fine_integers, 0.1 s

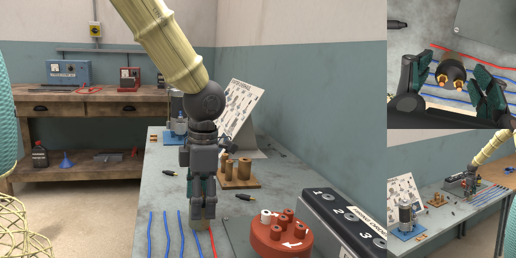R 541 -635 65, 0 0 -100, -42 -91 0, 74. Base. Camera 243 -1064 392, 52 81 -29, 85 -53 3
54148,-63537,6509,-30672,6765,-18,7418,0,0,0

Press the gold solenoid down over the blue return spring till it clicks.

54130,-63499,6575,-30680,6762,-70,7416,5,0,1
